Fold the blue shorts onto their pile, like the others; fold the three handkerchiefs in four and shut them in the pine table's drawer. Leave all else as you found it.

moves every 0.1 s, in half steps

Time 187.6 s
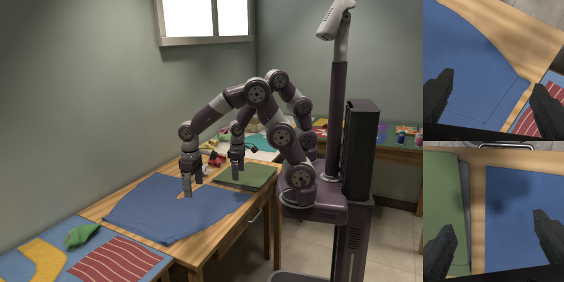C519 R521652555500600500465500406094e569543560 L475631486501600500466500406094e534541479

R503498501 L503498501
R503496501 L503496501
R502492499e500492500 L503490501e500492500
R502484499e498484501 L502482499e500484500
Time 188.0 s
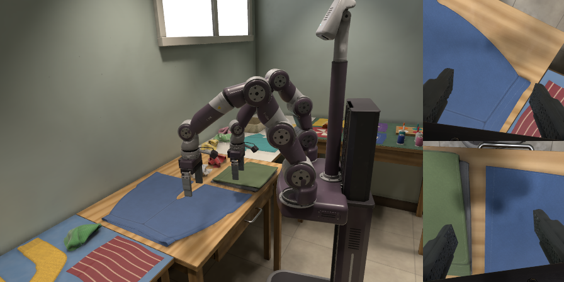C519 R521650555500600500465500406094e569542560 L475630486501600500466500406094e535540479

R503476501e498476501 L502476499e498476501
R503470501e498470501 L503470501e498470501
R501462502e498464501 L503462501e498464501
R503456501e500460500 L503456501e500460500
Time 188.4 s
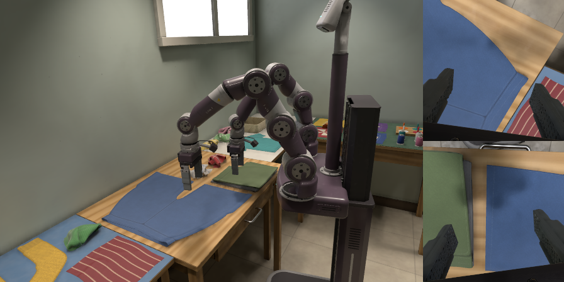C519 R521644555500600500465500406094e569536560 L475624486501600500466500406094e534534479

R502450499e504456500 L503450501e502458499
R502448499e507456501 L503446501e504458500
R503450501e503456501 L502450499e502458499
R503456501e498458501 L502456499e498458501
